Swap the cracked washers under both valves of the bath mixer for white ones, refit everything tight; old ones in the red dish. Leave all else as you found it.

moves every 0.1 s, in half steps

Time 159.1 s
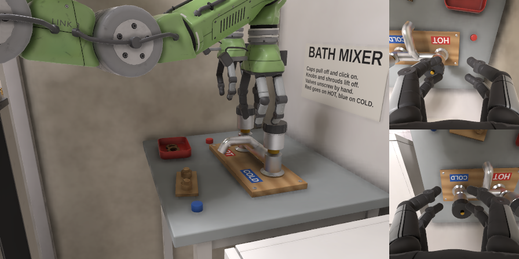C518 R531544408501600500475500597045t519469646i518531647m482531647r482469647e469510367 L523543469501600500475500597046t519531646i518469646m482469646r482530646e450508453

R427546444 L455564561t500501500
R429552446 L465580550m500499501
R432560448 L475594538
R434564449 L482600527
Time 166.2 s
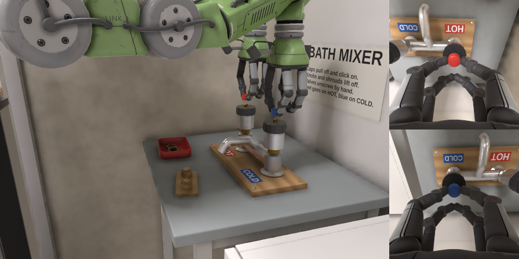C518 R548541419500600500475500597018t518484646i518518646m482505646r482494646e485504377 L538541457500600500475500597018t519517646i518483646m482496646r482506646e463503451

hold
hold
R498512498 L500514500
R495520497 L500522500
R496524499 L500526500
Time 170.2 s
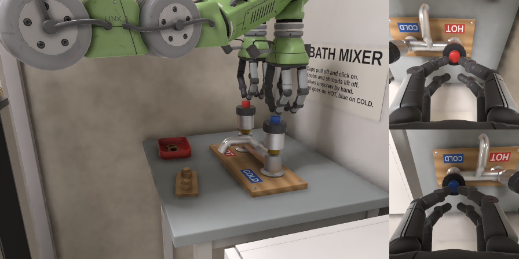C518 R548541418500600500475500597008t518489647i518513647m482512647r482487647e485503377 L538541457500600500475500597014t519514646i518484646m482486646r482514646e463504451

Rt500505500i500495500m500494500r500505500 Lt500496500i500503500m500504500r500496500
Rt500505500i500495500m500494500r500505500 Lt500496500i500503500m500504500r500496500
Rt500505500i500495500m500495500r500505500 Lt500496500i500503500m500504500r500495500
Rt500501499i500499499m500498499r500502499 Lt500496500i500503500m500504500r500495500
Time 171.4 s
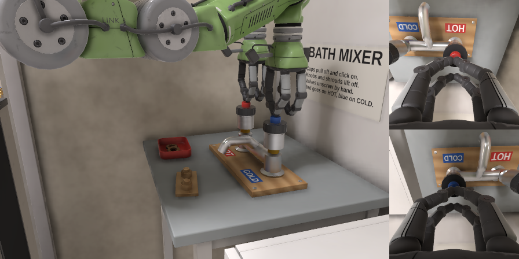C518 R548543418501600500475500597000t518495644i518506644m482505646r482493646e485505377 L538543457501600500475500597000t519504646i518493646m482494647r482505647e463505451

R502538500t500526483i500463473m500462470r500538471 L500540502t500468476i500544463m500546460r500454460
R502528500t500533476i500455462m500455459r500545460 L500530502t500467475i500545461m500547457r500453457
R500514500t500532477i500456463m500456460r500544461 L500516500t500468476i500545462
R500508502m500456461r500544462 L500510500
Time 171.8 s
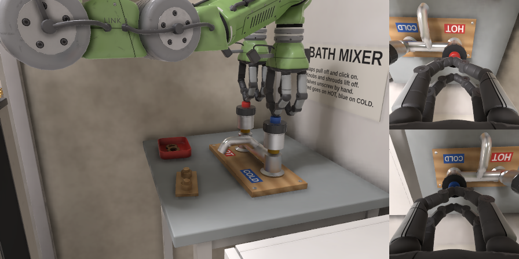C518 R548543418499600500474500597000t518497643i518506644m482504645r482495644e486505377 L538543457500600500475500597000t519502644i518494645m482496646r482504646e464505451

R500506502t500498503i500500503m500501502r500500502 L500508500
Rr500501502
Rt500500502i500499502
Rt500509496i500486494m500484493r500515493
R498508498t500507496i500489494m500487493r500513493 L500504500t500472480i500541468m500542464r500458464
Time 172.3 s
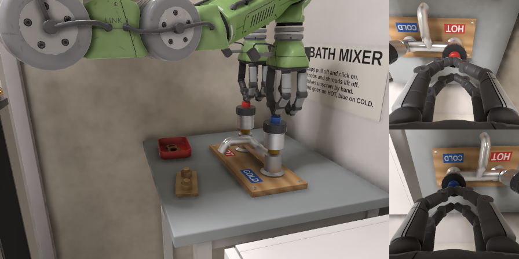C518 R548542419500600500475500597000t518495646i518506646m482506647r482494647e485505377 L538543457500600500475500597000t519502644i518493645m482496646r482504646e463505451

R498500498t500497498i500500497m500499497r500500497 L500496500t500490492i500521486m500522484r500478484
R500494500t500486500i500513500m500513499r500487499 L500492500t500513501i500494499m500493498r500507498
Rt500483501i500517501m500518501r500483501 L498494498t500520502i500483502m500481501r500519501
R498500500i500515502 Lt500518503r500518502
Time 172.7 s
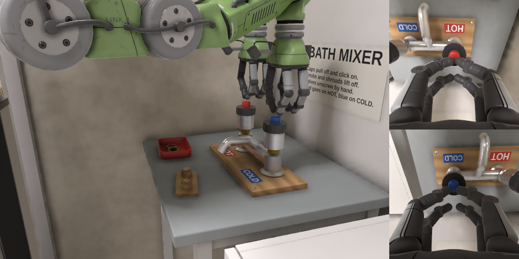C518 R548541419500600500475500597016t518483646i518515646m482514646r482485646e485504377 L538541457500600500475500597008t519513645i518489644m482490644r482510645e463504451

Rm500509501r500492501
hold
hold
R500508500 L502508500
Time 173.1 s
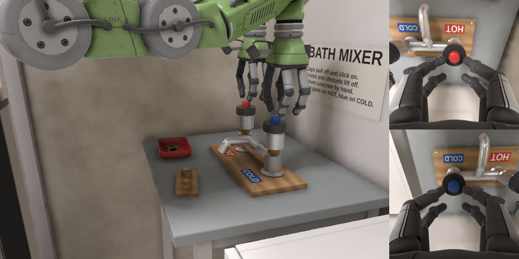C518 R548541418500600500475500597030t518477647i518523647m482523647r482477647e485504377 L537541457500600500475500597031t519524647i518477647m482477647r482523647e463504451

R500516500 L502516500
R500522500 L500522500
R500524500 L500524498
R500520500 L500520498
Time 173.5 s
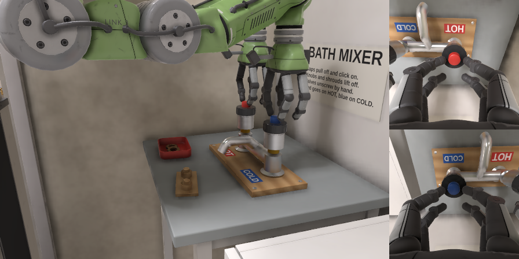C518 R548544418500600500475500597030t518477647i518523647m482523647r482477647e485506377 L538544457500600500475500597031t519524647i518477647m482477647r482523647e463506451

hold
hold
hold
Rt500505500i500495500m500494500r500505500 Lt500494500i500505500m500505500r500495500
hold
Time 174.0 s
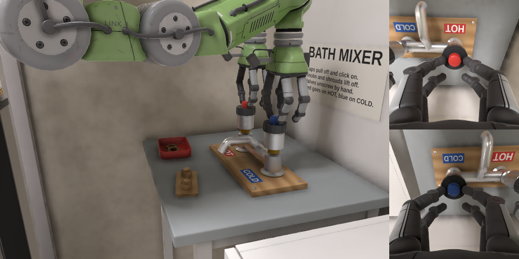C518 R548545418500600500475500597028t518478647i518522647m482522647r482478647e485507377 L538545457500600500475500597029t519522647i518478647m482477647r482523647e463506451

Rt500505500i500495500m500494500r500505500 L500504500t500494500i500506500m500505500r500495500
Rt500505500i500495500m500494500r500505500 Lt500499500i500506500m500505500r500495500
Rt500502499i500497499m500497499r500503499 Lt500497499i500502499m500502499r500498499
Rt500504498i500495498m500496498r500504498 Lt500495498i500505498m500504498r500496498
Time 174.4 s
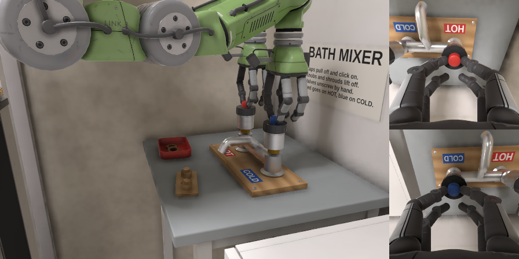C518 R548545418500600500475500597021t518482647i518518647m482515647r482484647e485507377 L538545457500600500475500597021t519519647i518482647m482483647r482517647e463506451

L500502500
R500500500t500505499i500493498m500496499r500504499 L500500500t500494498i500506498m500504499r500497499
R500498500 L500498498
hold
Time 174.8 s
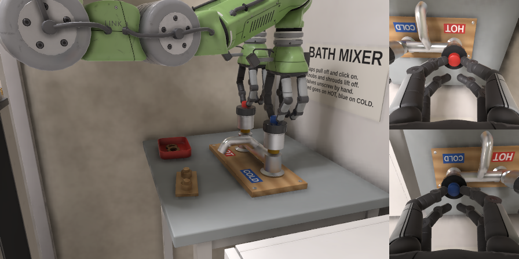C518 R548545418500600500475500597020t518482647i518518647m482511645r482488645e485506377 L538545457500600500475500597020t519518647i518482647m482487645r482513645e462506451

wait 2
Rt500503499i500497499 Lt500497499i500503499
R500500500t500501500i500501500 Lt500499500i500501500
Rt500499500m500501500r500499500 Lt500501500i500499500m500499500r500501500
Rt500498500i500502500m500503500r500497500 Lt500502500i500498500m500498500r500502500
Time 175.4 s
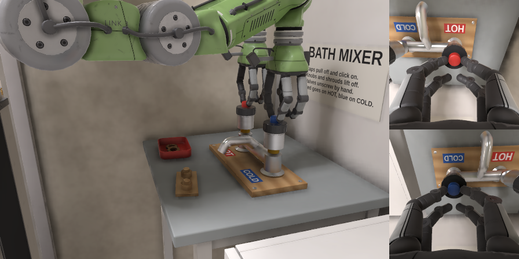C518 R548544418500600500475500597022t518481648i518519647m482510645r482488645e485506377 L538545457500600500475500597022t519519647i518481647m482488645r482513645e462506451

Rt500498500i500502500m500504500 Lt500502499i500497499m500497500r500503500
Rt500497500i500503500m500504500r500496500 L500504500t500502499i500497499m500496500r500504500
Rt500493499i500508499m500512501r500489501 Lt500507500i500492500m500489501r500510501
Rt500488499i500512499m500517501r500484501 Lt500512500i500487500m500483501r500516501
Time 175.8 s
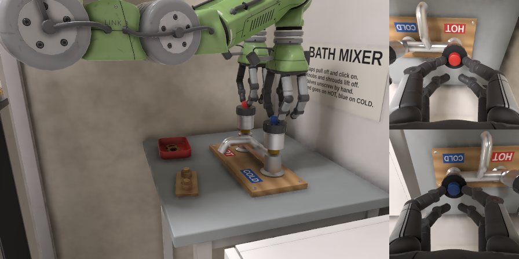C518 R548544418500600500475500597030t518477647i518523647m482516645r482483645e485506377 L538544457500600500475500597030t519523647i518477646m482483645r482518645e463506451

Rt500485499i500516499m500521501r500480501 Lt500516500i500484500m500480501r500520501
Rt500484500i500517500m500520501r500480501 Lt500516500i500483500m500480501r500519501
Ri500511500 Li500489500r500513501
Rm500508500 Lt500505500
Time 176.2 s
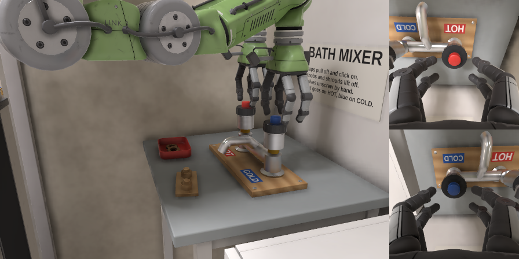C518 R548544418500600500475500597066t518458647i518541646m482539647r482461647e485506377 L538544457500600500475500597067t519542647i518459647m482460647r482540647e463506451

Ri500502500 Lr500503500
hold
R500494500r500499500 L500496500
R500480500 L500480500
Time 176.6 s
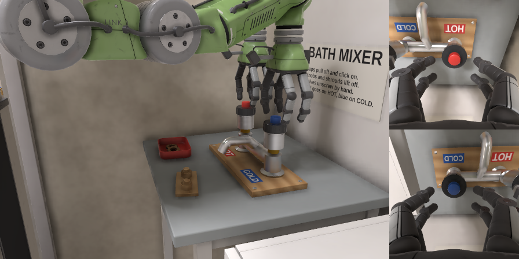C518 R548543418500600500475500597070t518457647i518542646m482543647r482458647e485506377 L538543457500600500475500597070t519543647i518458646m482458647r482543647e463506451

R489474494 L486474500
R468484478 L464486503
R446502462 L436506505
R428518450 L412520509
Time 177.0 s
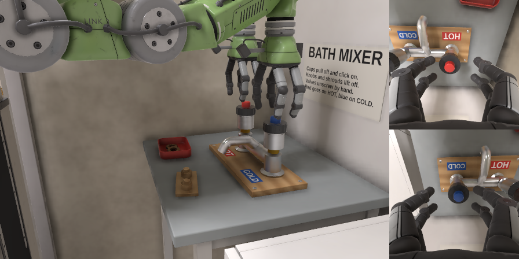C518 R540540413500600500475500597070t518457647i518542646m482543647r482458647e479505373 L528541458500600500475500597070t519543647i518458646m482457647r482543647e456505450

R418528441e432508453 L399532511
R414532438e430514452 L397536511
R425532446e437508457 L409536512
R441530456 L427532509
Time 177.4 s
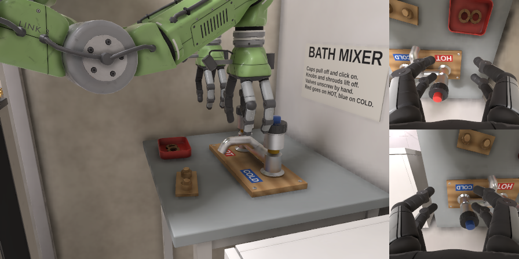C518 R523545401501600501475500597070t518457647i518542646m482543647r482458647e463514362 L507546460501600500475500597070t519543647i518458646m482457647r482543647e437513449

R463524471 L453524507
R484516488
L496510501
hold
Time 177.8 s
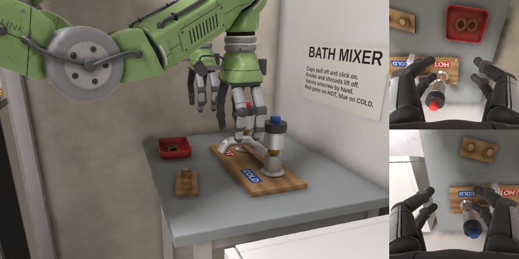C518 R520546398500600500475500597070t518457647i518542646m482543647r482458647e458516359 L503548461500600500475500597070t519543647i518458646m482457647r482543647e431515449

hold
hold
hold
R496508499 L496508499
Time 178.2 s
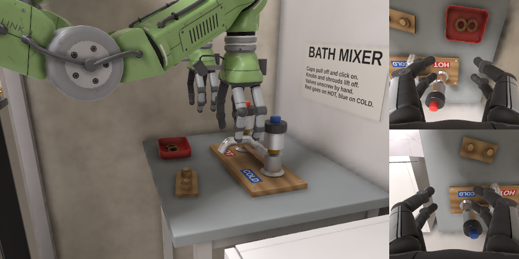C518 R520546398500600500475500597070t518457647i518542646m482543647r482458647e458515359 L503548461500600500475500597070t519543647i518458646m482457647r482543647e431515449

hold
L498508500
hold
hold
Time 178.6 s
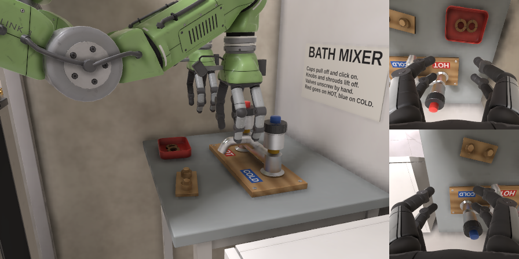C518 R519547398500600500475500597070t518457647i518542646m482543647r482458647e458516359 L503548461500600500475500597070t519543647i518458646m482457647r482543647e431515449

hold
hold
hold
hold
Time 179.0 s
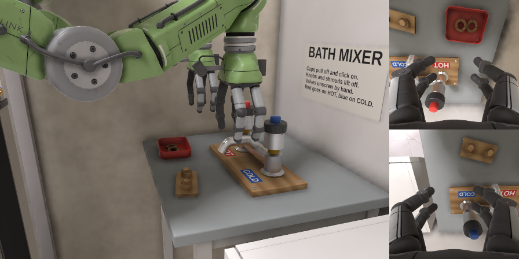C518 R519547398500600500475500597070t518457647i518542646m482543647r482458647e458516359 L503548461500600500475500597070t519543647i518458646m482457647r482543647e431515449

done
